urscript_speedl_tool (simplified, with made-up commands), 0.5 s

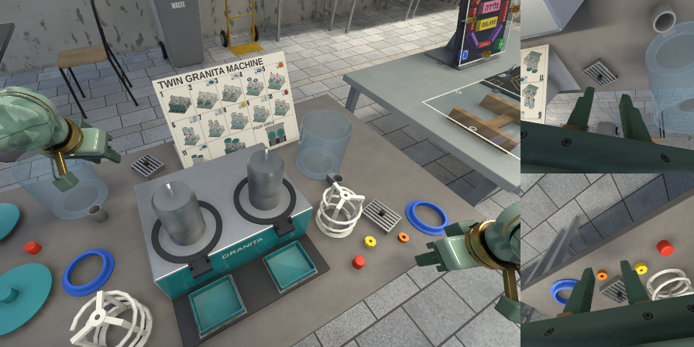R 340 471 190, -3 97 25, -99 1 -15, 36. L -357 402 400, -2 88 48, -100 0 -4, 35. Base. Head 0 49. Camera 564, 0 75 66, 100 0 0

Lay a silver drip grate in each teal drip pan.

right: speedl(in_tool([0.000, 0.000, 0.000, 0.00, 0.00, 0.00]), a=5)
right: rq_move(171)
left: speedl(in_tool([0.000, 0.000, 0.000, 0.00, 0.00, 0.00]), a=5)
left: rq_move(173)
set_base([0.010, 0.034, -0.096])
set_head([0.00, 0.00])
